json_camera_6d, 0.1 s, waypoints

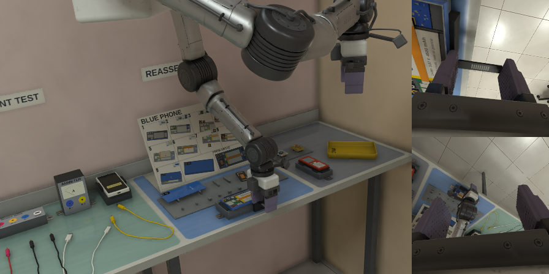R 345 -130 1006, 10 93 36, -20 38 -90, 94. L 178 201 1297, 9 93 36, 48 28 -83, 58. Camera 721, -10 -93 -36
{"right": {"position": [0.345, -0.130, 1.006], "rotation": [0.974, -0.013, -0.226, -0.204, 0.376, -0.904], "gripper": 0.094}, "left": {"position": [0.178, 0.201, 1.297], "rotation": [0.874, -0.251, 0.416, 0.477, 0.278, -0.834], "gripper": 0.058}}

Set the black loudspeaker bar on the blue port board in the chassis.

{"right": {"position": [0.345, -0.129, 1.005], "rotation": [0.974, -0.013, -0.225, -0.204, 0.376, -0.904], "gripper": 0.094}, "left": {"position": [0.177, 0.200, 1.299], "rotation": [0.866, -0.258, 0.428, 0.491, 0.275, -0.827], "gripper": 0.055}}
